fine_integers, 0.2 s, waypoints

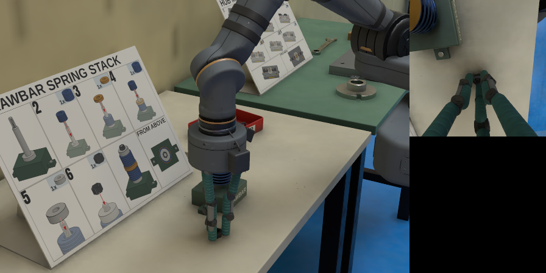R 384 315 15, 0 0 -100, -82 -58 0, 18. Camera -71 1151 631, 45 -79 -41, -87 -50 0
38424,31538,1521,-27854,14437,34,1767

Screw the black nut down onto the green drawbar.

38424,31539,2921,-27846,14433,38,0
